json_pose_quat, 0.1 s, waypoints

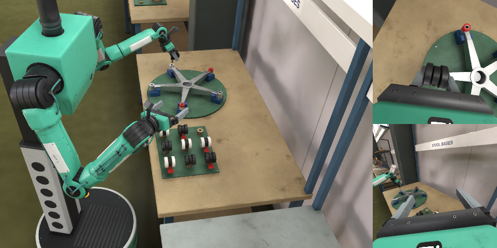R 519 -85 434, 44 90 -7, 89 -42 19, 110. L 378 762 136, 40 22 -89, 51 -86 2, 46. Base. Camera 714 -1177 1329, -10 75 -66, 99 16 3
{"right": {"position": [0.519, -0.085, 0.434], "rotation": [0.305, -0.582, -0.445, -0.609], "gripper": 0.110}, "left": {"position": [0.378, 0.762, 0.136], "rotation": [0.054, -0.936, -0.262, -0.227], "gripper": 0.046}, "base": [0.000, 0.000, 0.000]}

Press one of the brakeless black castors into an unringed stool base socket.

{"right": {"position": [0.519, -0.086, 0.434], "rotation": [0.305, -0.581, -0.444, -0.609]}, "left": {"position": [0.372, 0.776, 0.121], "rotation": [0.063, -0.939, -0.256, -0.223], "gripper": 0.031}, "base": [0.000, 0.000, 0.001]}
